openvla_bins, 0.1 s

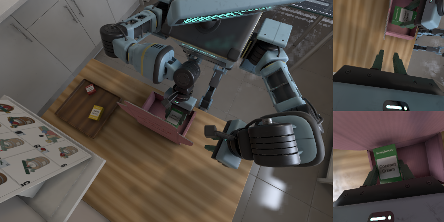R 32 30 638, -16 70 70, -87 -43 23, 55. L 140 98 480, -25 18 95, 50 -82 29, 27. Base. Camera 717, -6 -36 -93

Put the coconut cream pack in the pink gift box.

128 130 135 128 128 128 119 128 128 128 128 128 128 61 128 128 128
